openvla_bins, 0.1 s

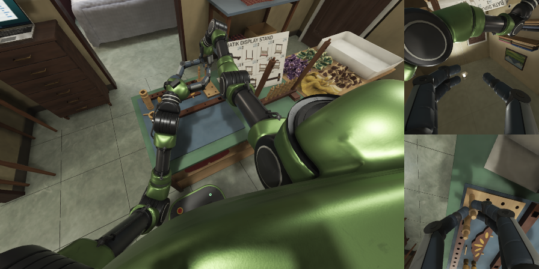R 25 -448 878, 0 48 88, 72 61 -33, 5, tips 0 -12 145, 12 8 146, -12 13 147. L -1 -239 485, 74 -66 10, -67 -74 10, 39, tips 0 29 145, 12 -28 146, -12 -27 146. Base. Head -26 61. Camera 673, 0 -48 -88

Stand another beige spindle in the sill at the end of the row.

128 128 128 128 128 128 0 128 128 128 128 127 128 128 126 128 128 128 128 128 128 128 80 128 128 128 128 128 128 128 128 128 128 128 128 128 128
